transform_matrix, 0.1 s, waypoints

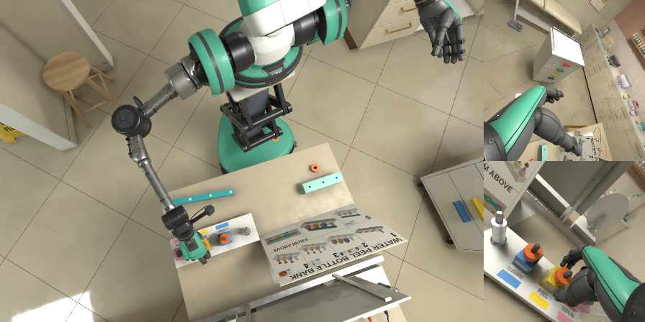R 513 -496 118, -1 0 -100, 100 -5 -1, 46, tips 15 16 124, 24 77 125, 6 77 125, -10 40 63, -22 40 56. L 384 315 545, 86 -39 -34, -22 -87 44, 96, tips 15 12 123, 21 -106 124, 4 -106 125, -13 -107 122, -28 -104 102. Base. Camera 543 -349 1110, -24 12 -96, 45 89 0
right matrix: 0.046 0.999 -0.012 0.513 0.999 -0.046 -0.003 -0.496 -0.004 -0.012 -1.000 0.118; gripper: 0.046; thumb: 0.015 0.016 0.124; index: 0.024 0.077 0.125; middle: 0.006 0.077 0.125; ring: -0.010 0.040 0.063; little: -0.022 0.040 0.056
left matrix: 0.465 -0.221 0.857 0.384 0.301 -0.871 -0.388 0.315 0.832 0.438 -0.339 0.545; gripper: 0.096; thumb: 0.015 0.012 0.123; index: 0.021 -0.106 0.124; middle: 0.004 -0.106 0.125; ring: -0.013 -0.107 0.122; little: -0.028 -0.104 0.102
base: 0.000 0.000 0.000

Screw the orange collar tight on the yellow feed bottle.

right matrix: -0.331 0.944 0.000 0.514 0.944 0.331 -0.001 -0.497 -0.001 0.000 -1.000 0.118; index: 0.024 0.078 0.125; ring: -0.010 0.040 0.065; little: -0.021 0.039 0.060
left matrix: 0.463 -0.222 0.858 0.384 0.302 -0.871 -0.389 0.316 0.833 0.439 -0.336 0.544
